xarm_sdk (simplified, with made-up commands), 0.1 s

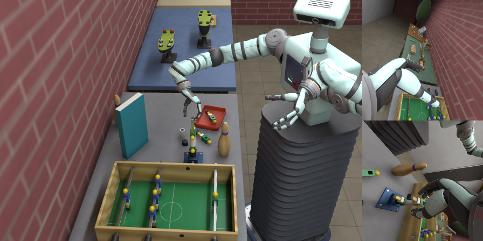R 517 -103 199, 34 31 -89, -65 76 1, 39, tips 12 13 105, 20 65 106, 6 65 106. L 441 386 534, 91 -33 -27, -25 -92 29, 81, tips 13 10 103, 18 -89 104, 3 -89 105. Base. Camera 958 1154 1185, -24 -76 -60, -95 32 -3
right.set_servo_cartesian([517.1, -102.6, 198.9, 179.1, 27.6, -139.6])
right.set_gripper_position(409)
right.move_thumb(12.4, 13.4, 104.6)
right.move_index(20.4, 64.8, 105.9)
right.move_middle(5.8, 64.9, 105.8)
left.set_servo_cartesian([441.3, 385.6, 533.7, 133.3, -66.8, 29.2])
left.set_gripper_position(850)
left.move_thumb(12.7, 10.3, 103.3)
left.move_index(17.8, -89.0, 104.3)
left.move_middle(3.4, -89.5, 105.3)
base.move(0.0, 0.0, 0.0)

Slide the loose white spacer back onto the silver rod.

right.set_servo_cartesian([516.4, -113.2, 198.2, 179.1, 24.6, -148.1])
right.set_gripper_position(413)
right.move_thumb(12.6, 13.2, 104.6)
right.move_index(20.4, 64.2, 105.9)
right.move_middle(5.7, 64.3, 105.8)
left.set_servo_cartesian([441.1, 385.3, 533.9, 133.4, -66.8, 29.1])
